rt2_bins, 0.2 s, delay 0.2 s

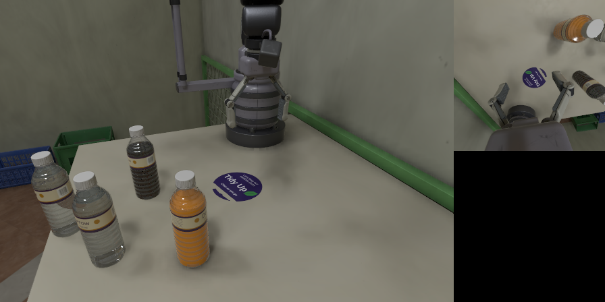R 403 -166 976, 0 0 -100, 0 -100 0, 80. Camera 796 -336 1142, -85 25 -47, 29 96 -2

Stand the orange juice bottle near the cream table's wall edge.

0 140 94 125 128 128 128 83
